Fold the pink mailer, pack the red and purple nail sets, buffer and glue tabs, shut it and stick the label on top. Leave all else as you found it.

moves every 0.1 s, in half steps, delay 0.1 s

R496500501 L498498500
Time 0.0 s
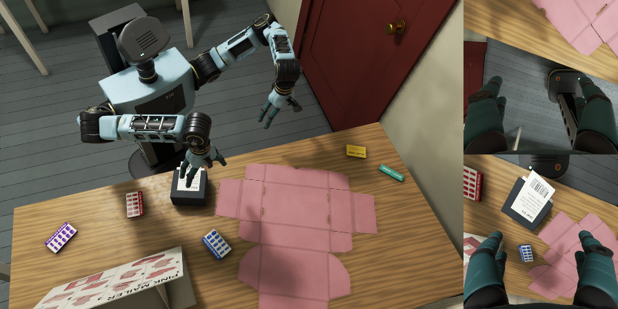C560 R476729372500600500582500557112t519434631i519566631m481566631r481434631e403692387 L541740434500600500418500443112t519566631i519434631m481434631r481566631e531706506

R496496501 L498496500
R498490500e502492500 L496490501e500490498
R498480500e502482500 L496480501e500482498
R498470500e502472500 L496470501e500470498
R496460501e502462500 L498460500e500460498
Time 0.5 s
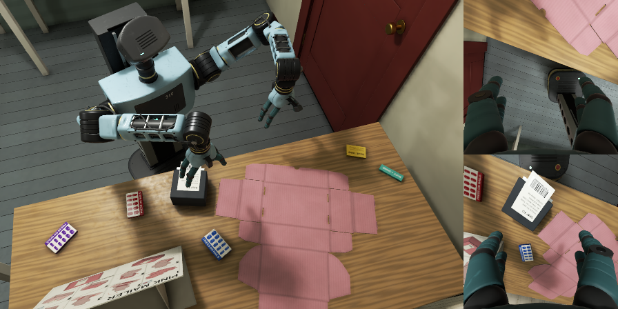C560 R477728372500600500582500557112t519434631i519566631m481566631r481434631e403691387 L541738434500600500418500443112t519566631i519434631m481434631r481566631e531705506

R496450501e502454500 L498450500e500452498
R496442501e504450501 L498440500e499446496
R496436501e507450503 L496434501e499444496
R498440500e504450501 L496438501e499446496
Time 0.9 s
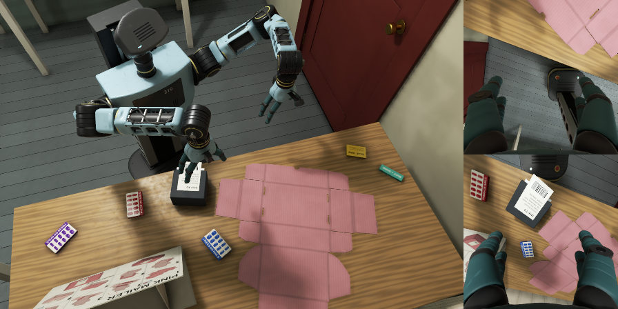C560 R476720372500600500582500557112t519434631i519566631m481566631r481434631e403684387 L541731434500600500418500443112t519566631i519434631m481434631r481566631e531698506

R498442500e504448501 L496442501e499446496
R498446500e502448500 L498446500e500446498
R496446501e502448500 L498446500e500446498
R496448501e502450498 L498446500e500446498
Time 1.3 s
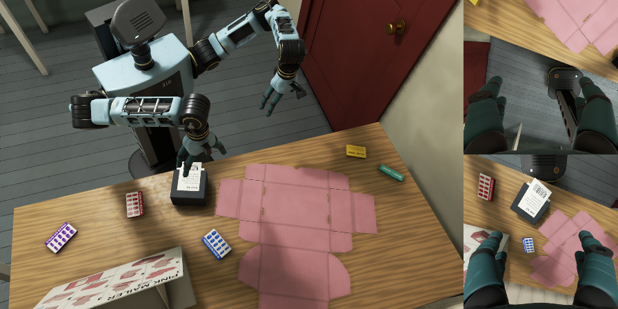C560 R477710372500600500582500557112t519434631i519566631m481566631r481434631e404674387 L541720434500600500418500443112t519566631i519434631m481434631r481566631e531688506

R496446501e502450500 L496446501e500446498
R496448501e502450500 L496448501e500448498
R496446501e502450502 L496446501e500448498
R498448500e502450500 L498446500e502450498
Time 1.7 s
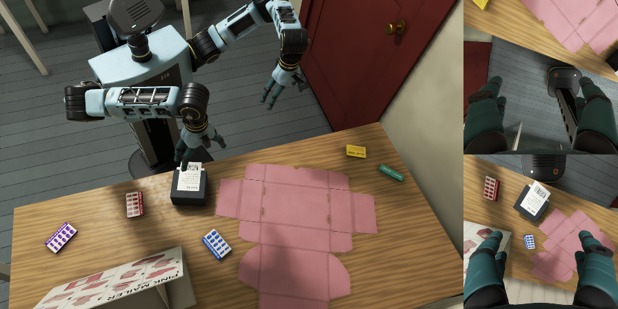C560 R476701372500600500582500557112t519434631i519566631m481566631r481434631e404665387 L541711434500600500418500443112t519566631i519434631m481434631r481566631e531679506

R498446500e504448499 L498444500e502446498
R498444500e502446500 L498444500e502444498
R496442501e502446500 L496442501e500442498
R496446501e502446500 L496444501e500444498
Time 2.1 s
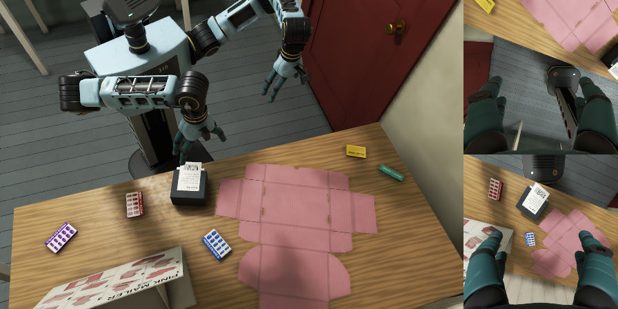C560 R477692372500600500582500557112t519434631i519566631m481566631r481434631e404656387 L541702434500600500418500443112t519566631i519434631m481434631r481566631e531670506

R496446501e502448500 L496444501e500446498
R496446501e502448500 L496446501e500446498
R496446501e502448500 L496446501e500446498
R496446501e502448500 L496446501e500446498
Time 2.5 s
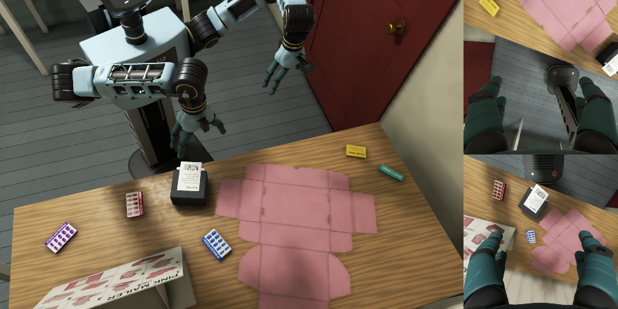C560 R477682372500600500582500557112t519434631i519566631m481566631r481434631e404647387 L541693434500600500418500443112t519566631i519434631m481434631r481566631e531660506

R496446501e502448500 L496444501e502446498
R496446501e502448500 L498444500e502446498
R496444501e504448499 L498444500e502446498
R496446501e502448500 L498446500e500446498
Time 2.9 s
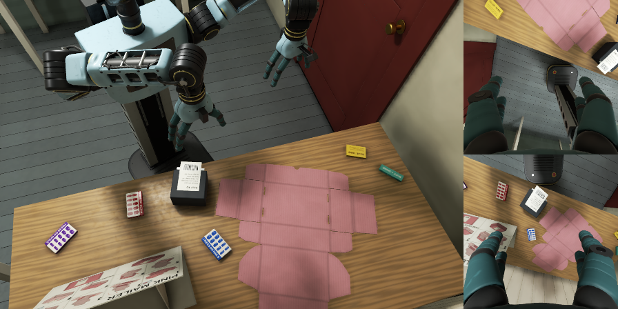C560 R476673372500600500582500557112t519434631i519566631m481566631r481434631e404637387 L541683434500600500418500443112t519566631i519434631m481434631r481566631e531651506

R496446501e502448500 L496446501e500446498
R496450501e502448500 L496448501e500446498
R496454501e502450498 L496454501e502450500
R496462501e499454496 L496462501e502456500
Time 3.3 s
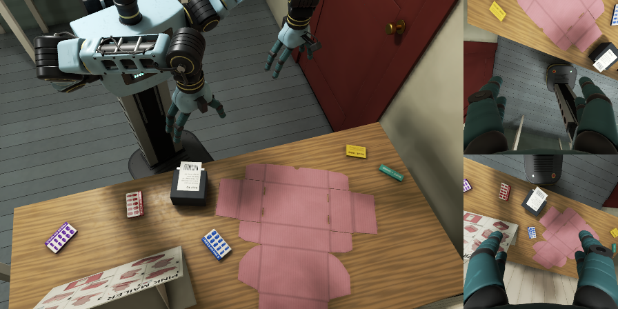C560 R477664372500600500582500557112t519434631i519566631m481566631r481434631e404628387 L541674434500600500418500443112t519566631i519434631m481434631r481566631e531642506

R496474501e499468496 L496472501e502468500
R496484501e502482498
hold
hold
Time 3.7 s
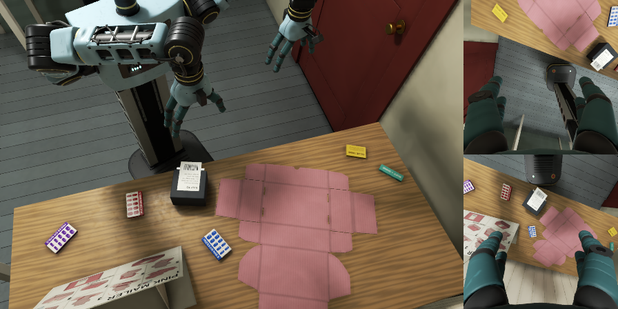C560 R476659372500600500582500557112t519434631i519566631m481566631r481434631e403622387 L541669434500600500418500443112t519566631i519434631m481434631r481566631e531636507

hold
hold
R496498501 B501502499
B503508497
B506515494
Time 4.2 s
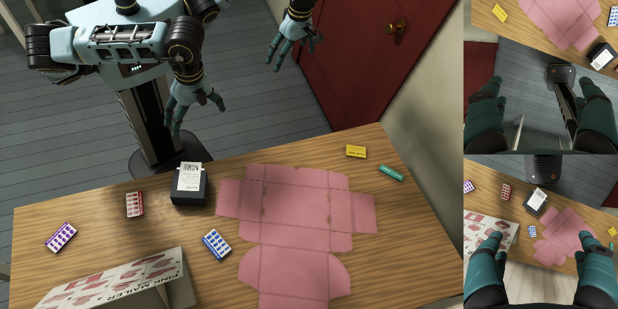C560 R476659372500600500582500557112t519434631i519566631m481566631r481434631e403621387 L541669434500600500418500443112t519566631i519434631m481434631r481566631e531636507

B508522491
B511529488
B514536485
B516541483
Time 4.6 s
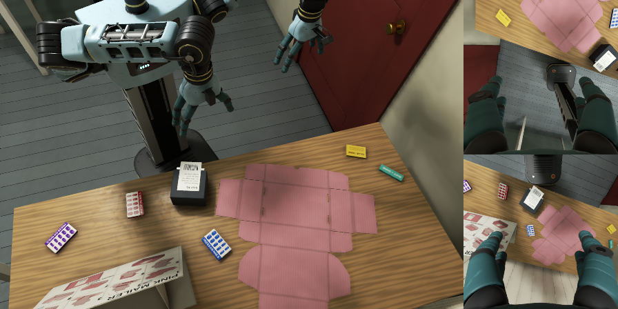C560 R483659372500600500584500555112t519434631i519566631m481566631r481434631e411622389 L549669432500600500416500445112t519566631i519434631m481434631r481566631e542636506

B517546481
B519550479
L498498502 B521554477
B523558476
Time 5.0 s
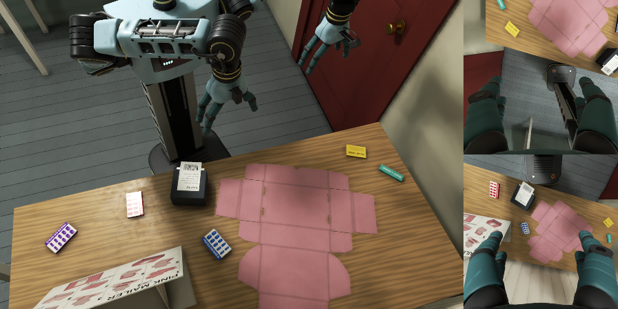C560 R498659374500600500587500550112t519434631i519566631m481566631r481434631e426622395 L567669430500600500413500450112t519566631i519434631m481434631r481566631e564636503

B524560475
B524561474
B524562474
B524562474
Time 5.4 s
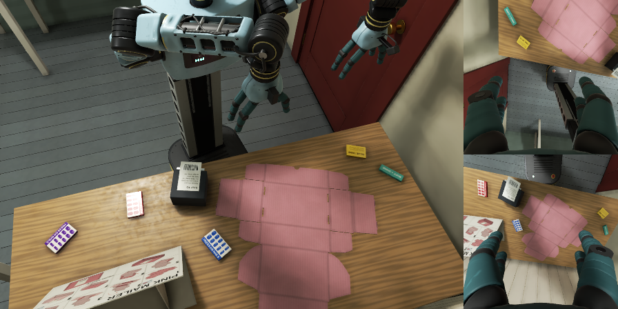C560 R518659374500600500590500543112t519434631i519566631m481566631r481434631e447622400 L591669424500600500410500457112t519566631i519434631m481434631r481566631e593636498

B524560475
B523558476
B522555477
B520552478
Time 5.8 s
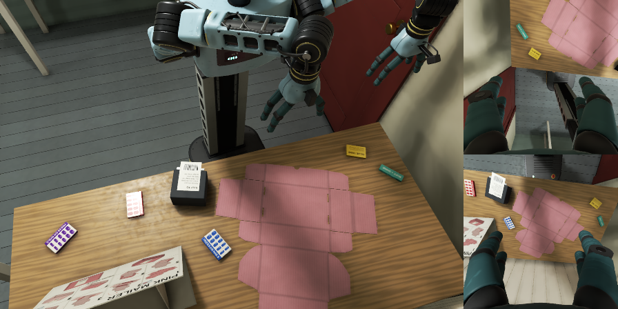C560 R537659372500600500593500536112t519434631i519566631m481566631r481434631e469621404 L614669417500600500407500464112t519566631i519434631m481434631r481566631e622636490

B518547480
B517542482
B515537484
B512531487
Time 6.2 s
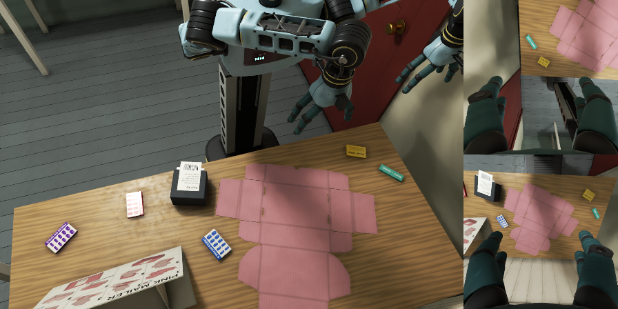C560 R553659370500600500595500530112t519434631i519566631m481566631r481434631e486621405 L632669410500600500405500470112t519566631i519434631m481434631r481566631e644636482

B509524490
B506518493
B504511496
hold
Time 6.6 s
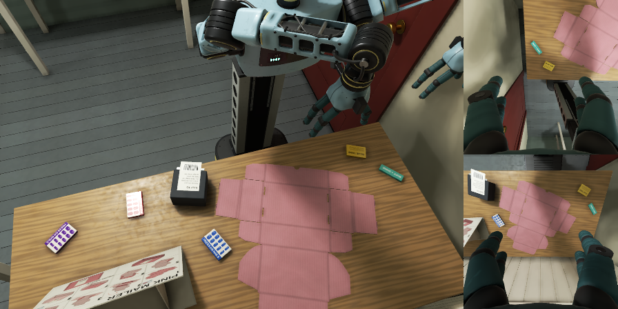C560 R561659368500600500596500527112t519434631i519566631m481566631r481434631e495621406 L642669406500600500404500473112t519566631i519434631m481434631r481566631e656636478

hold
hold
hold
hold
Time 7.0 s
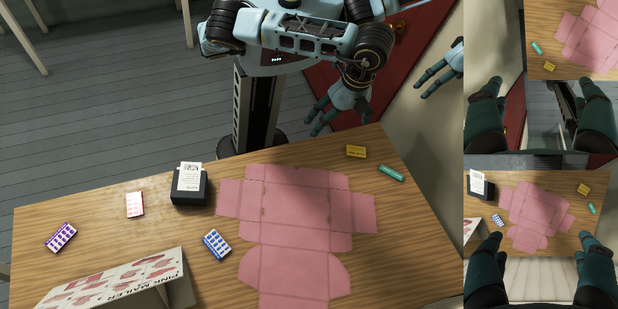C560 R561659368500600500596500527112t519434631i519566631m481566631r481434631e497621406 L642669405500600500404500473112t519566631i519434631m481434631r481566631e657636477

hold
L498502500500502500500
L493508497502506498500
L490524494503514497500
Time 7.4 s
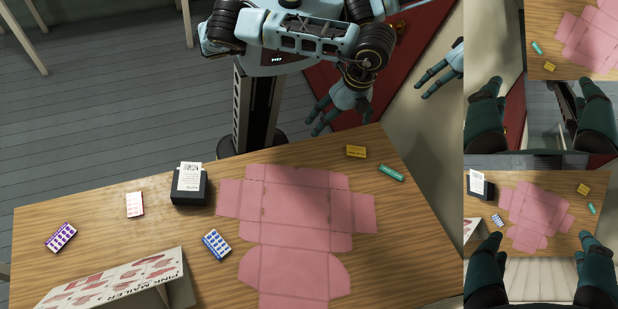C560 R562659368500600500596500527112t519434631i519566631m481566631r481434631e497621406 L643669405500600500404500473112t519566631i519434631m481434631r481566631e657636477

L489542488505524497500e509520475
L490564484505534497500e514532470
L487582480507544496500e517540465
L483598481508552498500e516546464
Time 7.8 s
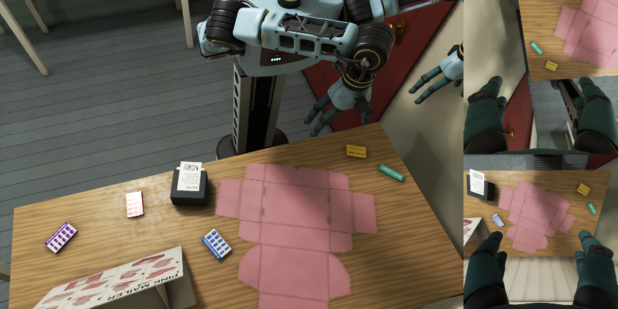C560 R561659368500600500596500527112t519434631i519566631m481566631r481434631e497621406 L641676403502600503401502485112t519566631i519434631m481434631r481566631e658638474

L478612483510560498500e518558461
L475624487508568500500e518566463
L470634494507574503500e519578467
L466638502505578505500e519586475
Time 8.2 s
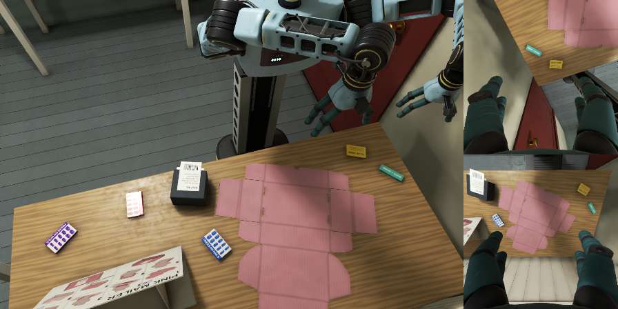C560 R561659368500600500596500527112t519434631i519566631m481566631r481434631e497622406 L639694400505600508402503520112t519566631i519434631m481434631r481566631e661647468

L463640510506580507500e516590480
L461638519504582507500e514594491
L459634526500582510500e513592503
Re502502498 L457626534498580511500e509590514
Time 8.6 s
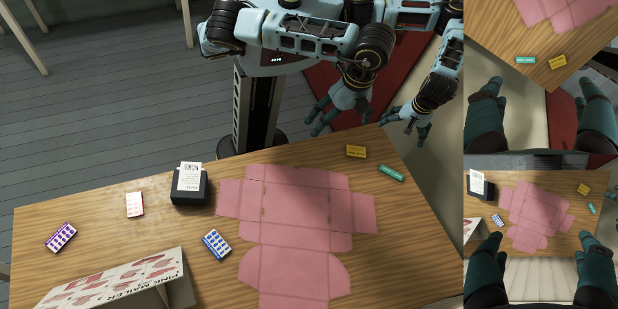C560 R562659368500600500596500527112t519434631i519566631m481566631r481434631e497621406 L633719401506599509422499562112t519566631i519434631m481434631r481566631e664662464

L458616540496578511500e505582521
L461604544496574511500e505574530
L465590545496568509500e501566533
L467578544495562507500e499560533
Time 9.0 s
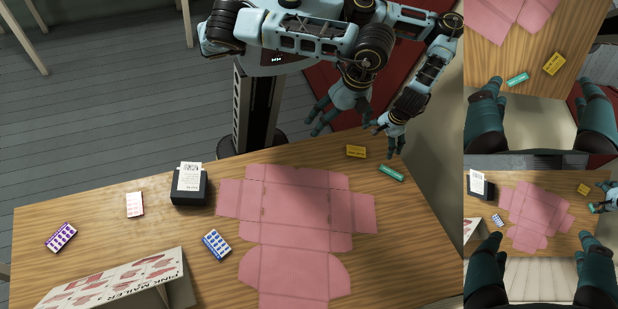C560 R561659368500600500596500527112t519434631i519566631m481566631r481434631e497621406 L626740407504600506459496591112t519566631i519434631m481434631r481566631e665676467

L471566543493554506500e498550537
L474554541495548505500e498542535
L477542536495542505500e499528531
L482532531497534503500e497524525
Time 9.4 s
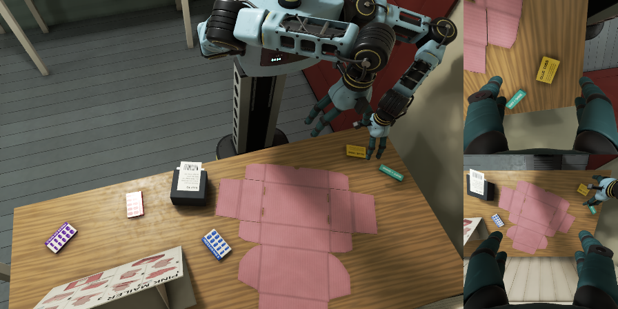C560 R561659368500600500596500527112t519434631i519566631m481566631r481434631e497621406 L621752414501600502492498600112t519566631i519434631m481434631r481566631e665686473

L487522523497526503500e498514519
L489514517498516500500e499510513
L494506508498508500500e499506506
hold
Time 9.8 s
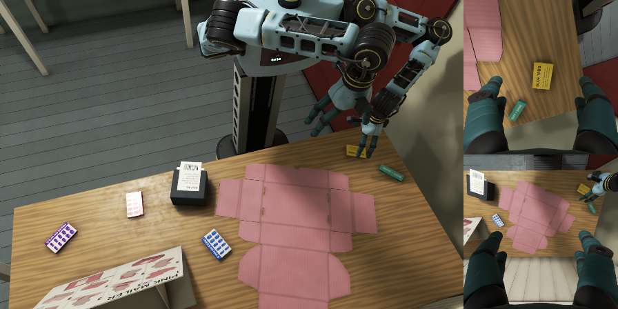C560 R561659368500600500596500527112t519434631i519566631m481566631r481434631e497621406 L619757418500600500510500599112t519566631i519434631m481434631r481566631e665689478

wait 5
L497498503
hold
L497498503
hold
hold
R496500501
R494508499500502500500
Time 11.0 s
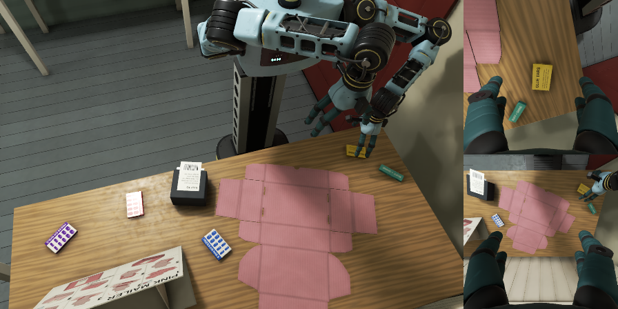C560 R561659368500600500596500527112t519434631i519566631m481566631r481434631e497622406 L619757418500600500511500599112t519566631i519434631m481434631r481566631e665689478

R488526492502508502500
R482552486507516503500e486530466
R474582477509524504500e476548448
R468608475510530506500e465568436
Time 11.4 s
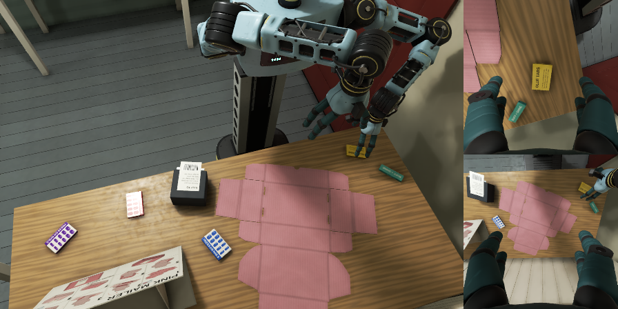C560 R560662367499600502597501523112t519434631i519566631m481566631r481434631e496623404 L619757418500600500511500599112t519566631i519434631m481434631r481566631e665689478

R459632472510538506500e455586428
R453652476508546506500e443606429
R447666481505554503500e431624431
R440672487500560502500e420638444
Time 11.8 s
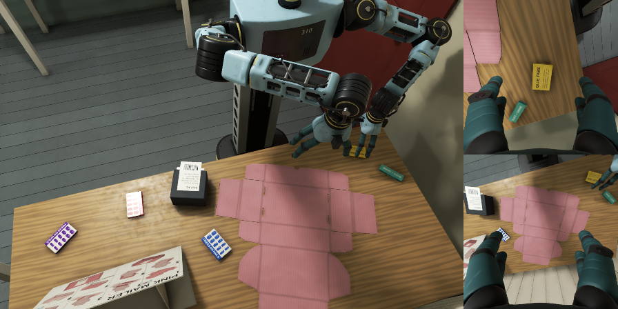C560 R554684362496600508600504502112t519434631i519566631m481566631r481434631e488637392 L619757418500600500511500599112t519566631i519434631m481434631r481566631e665689478

R435674492498568498500e409652461
R428670498493576495500e403660481
R420662502486584493500e393656506 Le500502498
R409648506481590490500e390642529
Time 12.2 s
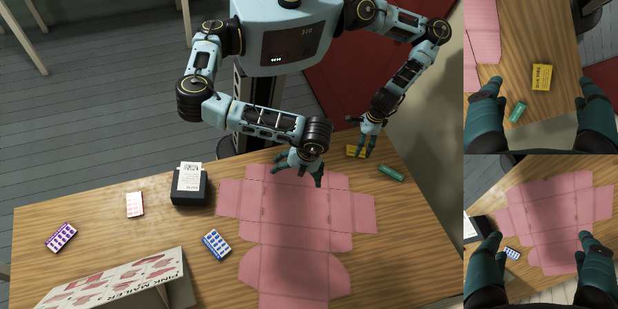C560 R544714360500600508593503464112t519434631i519566631m481566631r481434631e473662384 L619757418500600500511500599112t519566631i519434631m481434631r481566631e665689478

R402630510477592491500e385630553
R396610511473592490500e390608568
R392590512471588490500e397584579
R394568514470582493500e406560583
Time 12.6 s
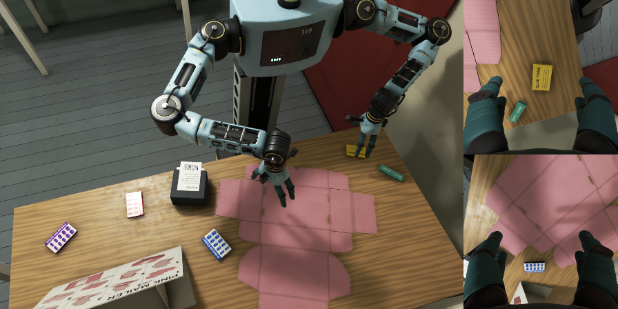C560 R528738360506600494561491421112t519434631i519566631m481566631r481434631e454685392 L618757418500600500511500599112t519566631i519434631m481434631r481566631e665689478

R399548515468574493500e418536580
R409530516468564495500e430520573
R423516515470552494500e443508564
R440506514476540495500e456500551
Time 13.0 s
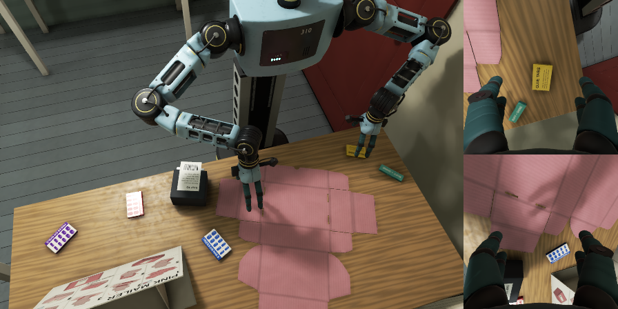C560 R511747362504596473520473406112t519434631i519566631m481566631r481434631e438692406 L618757418500600500511500599112t519566631i519434631m481434631r481566631e665689478

R456500512481530496500e468496538
R471498509487520497500e481496525
R483498506
R493498504
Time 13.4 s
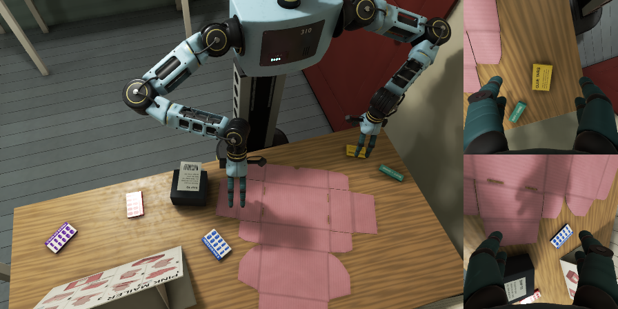C560 R502748364500592461499461408112t519434631i519566631m481566631r481434631e431692414 L618757418500600500511500599112t519566631i519434631m481434631r481566631e665689478

L498500502
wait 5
R498498502
hold
hold
Rt500501500i500499500m500499500r500501500 L500500502t500499500i500501500m500501500r500499500
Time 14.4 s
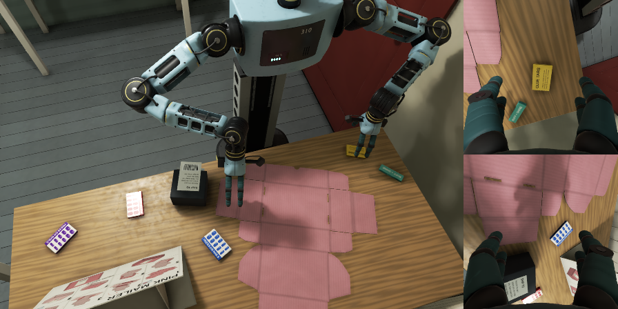C560 R501748364499592460498460408112t519434631i519566631m481566631r481434631e431691414 L618757418500600500511500599112t519566631i519434631m481434631r481566631e665689478

Rt500512500i500488500m500488500r500512500 L502510502500502500500t500488500i500512500m500512500r500488500
L507520503500504500500
Rt500511500i500489500m500489500r500511500 L507528505500506500500t500489500i500511500m500511500r500489500
Rt500511499i500490499m500490499r500510499 L509530504500508500500t500489499i500511499m500511499r500489499
Rt500501500i500499500m500499500r500501500 L509530502t500489500i500511500m500511500r500489500
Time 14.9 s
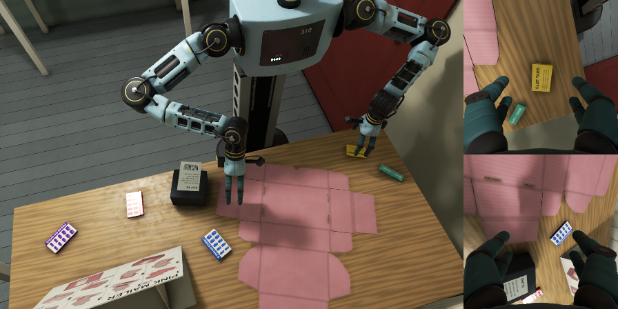C560 R501748364499592460498460408093t519446631i519555632m481555632r481445632e431691414 L619760418500600500513500599093t519554631i519445631m481445631r481555631e665690478

Rt500505501i500493501m500493501r500507501 L509530502500506500500t500489500i500511500m500511500r500489500
Rt500504500i500496500m500496500r500504500 L509530502498506500500t500488500i500512500m500512500r500488500
Rt500504500i500496500m500496500r500504500 L507530505498508498500t500488500i500512500m500512500r500488500
Rt500503499i500498499m500498499r500502499 L507530505t500488500i500512500m500512500r500489500
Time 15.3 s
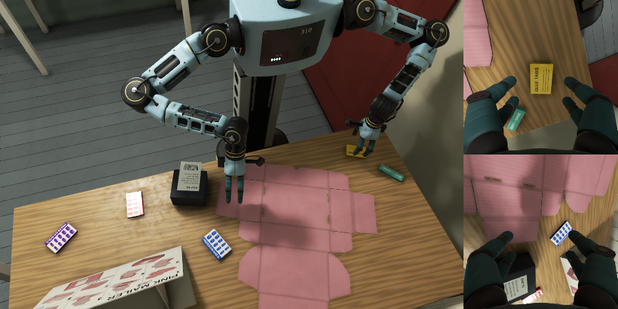C560 R501748364499592460498460408081t519452632i519549632m481549632r481451632e431691414 L621765418500600500517500599068t519541631i519457631m481457631r481543631e664691478

Rt500501500i500498500m500498500r500502500 L505528503500504500500t500494500i500512500m500512500r500488500
Rt500506500i500491500m500491500r500509500 L502526502500502500500t500495500i500505500m500505500r500495500
Rt500502500i500497500m500497500r500503500 L500526502t500496500i500505500m500505500r500495500
Rt500499500i500501500m500501500r500499500 L500526502i500504499m500504499r500497499
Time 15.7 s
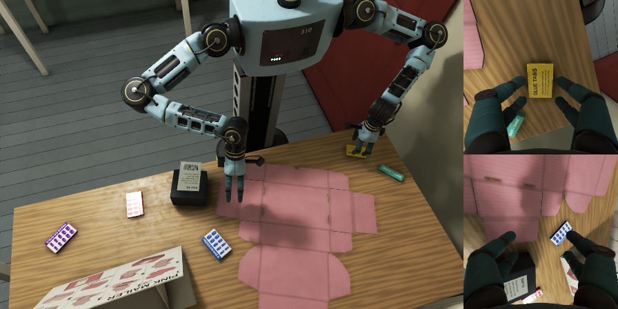C560 R501748364499592460498460408074t519455631i519545631m481545631r481455631e431691414 L622770419500600500519500598045t519531631i519469631m481469631r481531631e664692478

L500526502t500494499i500510498m500510498r500491498
Ri500503500 L500526500t500497499i500504499m500504499r500496499
L500526500t500501500i500499500m500499500r500500501
L498524502r500502501
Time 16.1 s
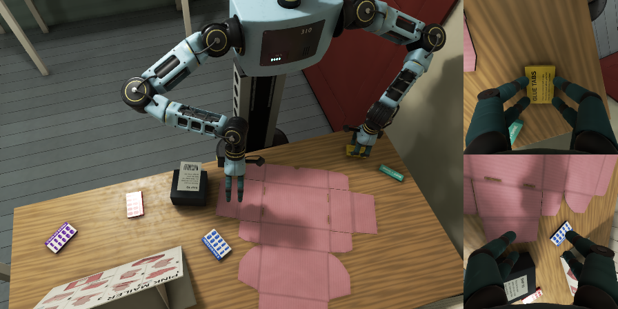C560 R501748364499592460498460408074t519455631i519545632m481545632r481455632e431691414 L622775419500600500520500598033t519525631i519476630m481476630r481525630e663694478

L498522502i500497501m500497501
L499518504r500501500
hold
Li500497502m500498501r500502501
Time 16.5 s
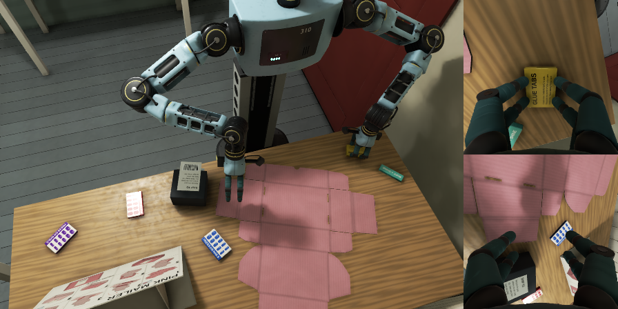C560 R501748364500592460498460409075t519455631i519545632m481546632r481454632e431691414 L622777419500600499519501598036t519527631i519475630m481474631r481526631e663695477

Li500496502
hold
R502498502
Li500495503m500498501
Lr500503502
Lt500501501i500494503m500498501
L501514504
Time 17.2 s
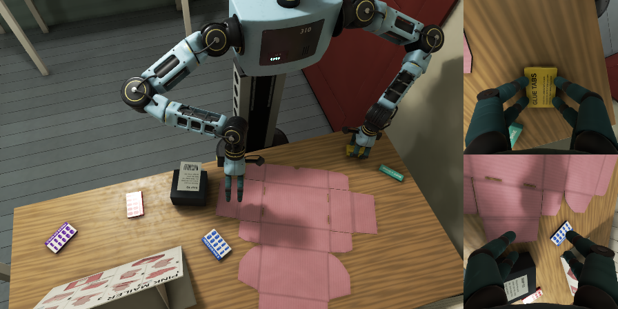C560 R501748364500592460498460408075t519455631i519545632m481546632r481454632e431692414 L622777419500600499520501598036t519527631i519475630m481472632r481527631e663695477

L501492504i500493503m500499500
L503470497502502500500t500501500i500492502
L518462469502514500500i500493502
L535464439500530500500i500499499m500501499r500500499
L553478410500546500500t500499500i500503499r500499499
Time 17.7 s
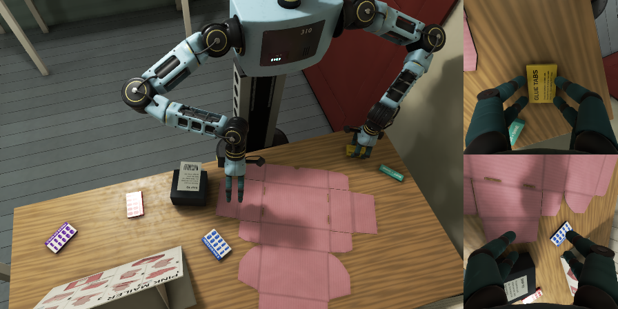C560 R501748364499592460498460408075t519455631i519545632m481546632r481454632e431692414 L623774417500600500522500598043t519528631i519469633m481471632r481529632e663694477

L564490391500554500500i500504499
L569496380500558500500i500503499e479510425
L571498377498560498500
L573498377498560498500
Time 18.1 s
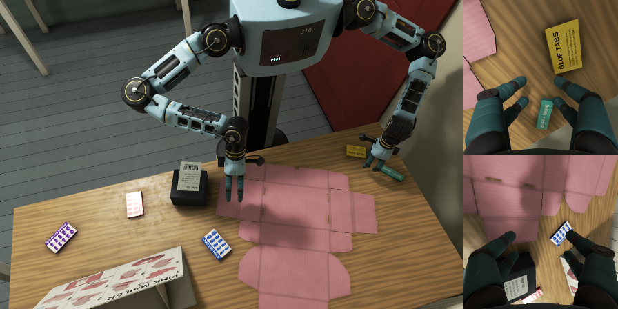C560 R501748364499592460498460408075t519455631i519545632m481546632r481454632e431691414 L633772400499600501549500587040t519527631i519471632m481472631r481528631e661696468

L571498379498558498500
L564504393498552498500
L552514412498544498500
L533534445497528497500
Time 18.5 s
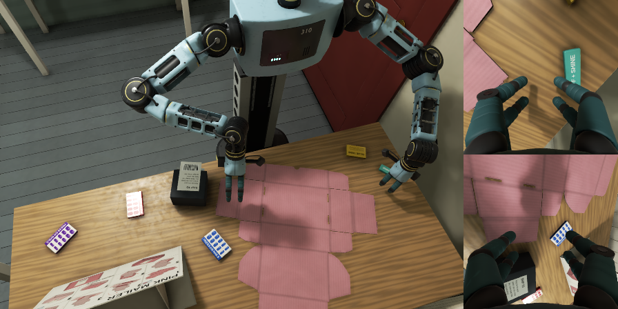C560 R501748364499592460498460408075t519455631i519545632m481546632r481454632e431691414 L645772379499600501576500565039t519527631i519472631m481472631r481528631e654697452

L517548474497514497500t500506500i500495500m500495500r500505500
L505540493t500513500i500488500m500488500r500512500
hold
L500508502
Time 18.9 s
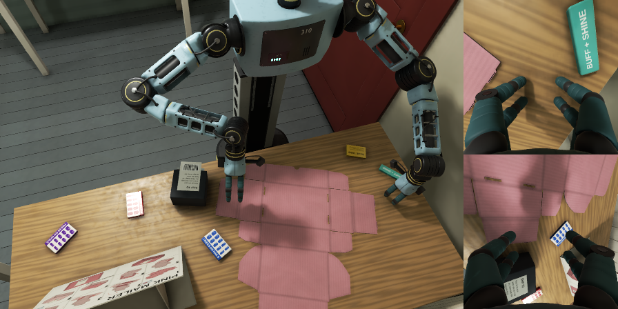C560 R501748364499592460498460408075t519455631i519545632m481546632r481454632e430691414 L649778372499600501583500555047t519532632i519469631m481469631r481532631e648700445

hold
Li500498500
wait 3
Li500498500
L498496502t500506500i500492500m500494501r500506500
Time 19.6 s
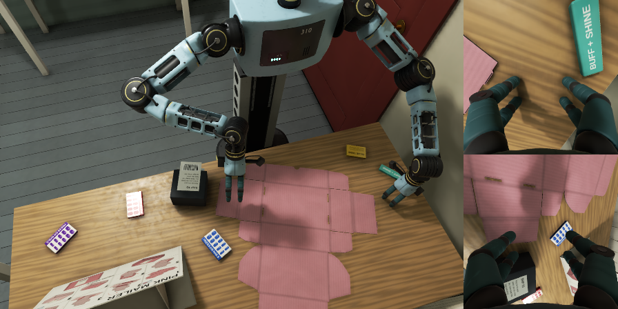C560 R501748364499592460498460408075t519455631i519545632m481546632r481454632e430691414 L649779372500600500583500556063t519540631i519461631m481461631r481540631e648700445

L498474502t500507500i500491500m500494501
L500450502i500494500m500495500
L498432500498498500500t500502500i500498500
L487426497497494503500
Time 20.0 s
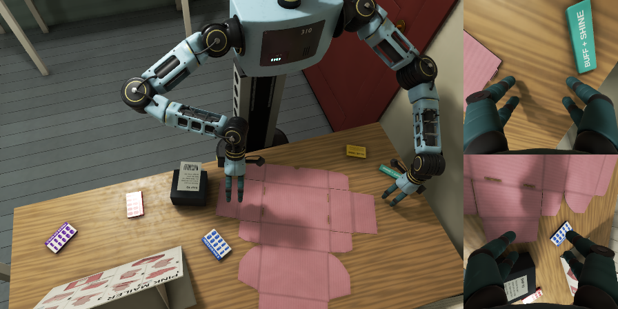C560 R501748364499592460498460408075t519455631i519545632m481546632r481454632e430691414 L649774372500600500583500556076t519546631i519454631m481455632r481545631e649699446

L455430483490476508500t500499500i500501500e515478505
L421438469481458515500
L396442458475444518500
L385444452472438521500
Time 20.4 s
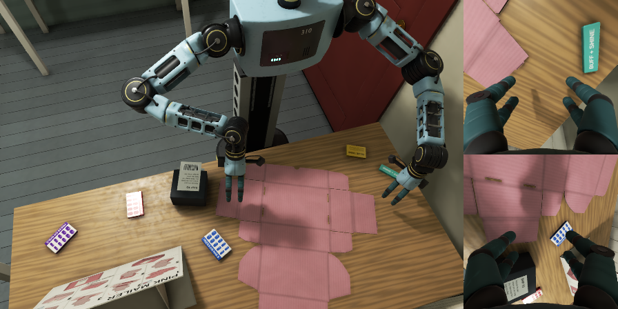C560 R501748364499592460498460408075t519455631i519545632m481546632r481454632e430692414 L641763368496600492573508568075t519546631i519454631m481455631r481545631e652695447

L383444453470436521500
L383444453470436521500
L383444453470438521500
L389448455472440521500
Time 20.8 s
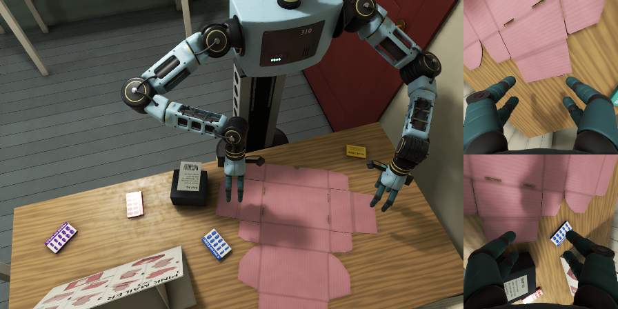C560 R501748364499592460498460408075t519455631i519545632m481546632r481454632e430692414 L621753359492596473541528587075t519546631i519454631m481455631r481545631e651697447

L421464469479458515500e481506480
L458480485488478509500
hold
hold
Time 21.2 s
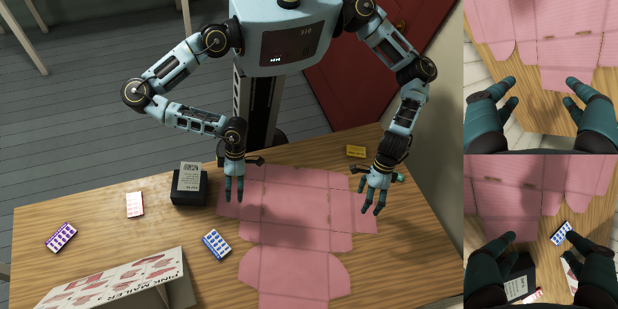C560 R501748364500592460498460408075t519455631i519545632m481546632r481454632e430692414 L608748353493592460518540590075t519546631i519454631m481455631r481545631e648698443

hold
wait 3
L502500502
hold
hold
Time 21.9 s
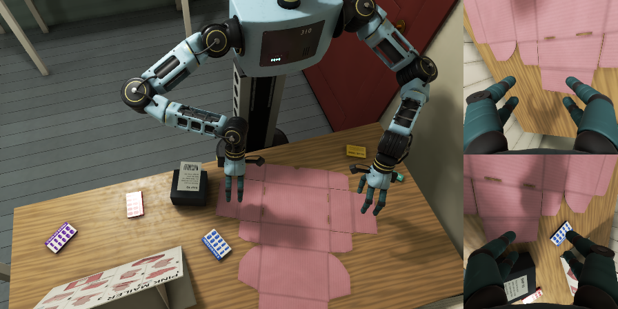C560 R501748364499592460498460408075t519455631i519545632m481546632r481454632e430691414 L608748353492591460518541590075t519546631i519454631m481455631r481545631e648698443

hold
L512510553510500498500m500501500r500499500
L521520604518500496500t500497500i500506500m500507500r500494500
L530528641525500494500t500501500i500500499m500501500r500500499
